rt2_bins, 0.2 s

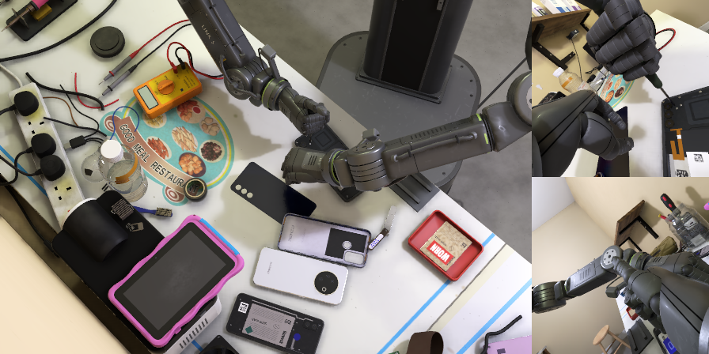R 395 -63 133, -34 94 4, 93 32 17, 0, tips 59 78 67, 19 36 49, 5 34 43, -10 33 39, -23 30 41. L 496 -111 38, 0 -21 -98, 0 98 -21, 6, tips 13 -26 104, 13 -53 105, 6 -37 63, -8 -34 55, -18 -33 50. Base. Camera 1045 67 1380, -36 -16 -92, -34 94 -3

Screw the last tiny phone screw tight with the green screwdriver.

0 128 128 127 128 128 128 255 128 128 128 128 128 128 128 128 128 128 128 128 128 128 128 128 128 128 128 128 128 237 128 128 128 128 128 128 128 128 128 128 128 128 128 128 128 128 128 128
